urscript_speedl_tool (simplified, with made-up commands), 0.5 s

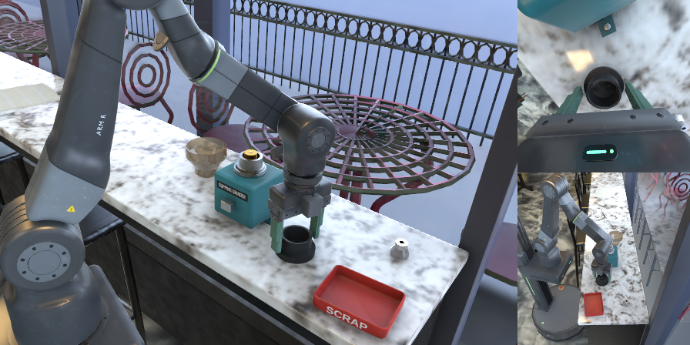R 96 544 715, 0 100 0, 84 0 54, 80. Camera 574, 2 49 87, 100 -4 0

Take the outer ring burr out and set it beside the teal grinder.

speedl(in_tool([0.010, 0.000, -0.091, -0.08, 0.01, 0.24]), a=5)
rq_move(92)
